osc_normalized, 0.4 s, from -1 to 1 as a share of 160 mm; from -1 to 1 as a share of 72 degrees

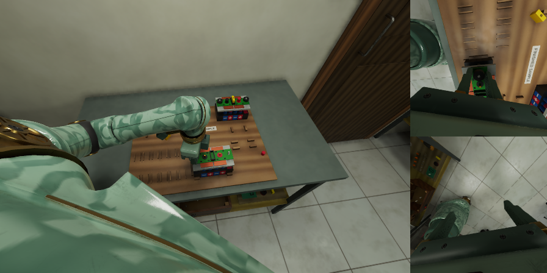R 355 -434 145, 0 0 -100, 0 -100 0, 110. L 334 215 101, 0 0 -100, 93 37 0, 28. Base. Head 32 55. Camera 118 39 608, 49 31 -82, 54 -84 0

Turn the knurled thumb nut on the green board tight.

[0.000, 0.000, 0.000, 0.000, 0.000, 0.000, -1.00, 0.002, -0.001, 0.006, 0.000, 0.001, 0.692, 0.48, 0.000, 0.000, 0.000, 0.000, 0.000]
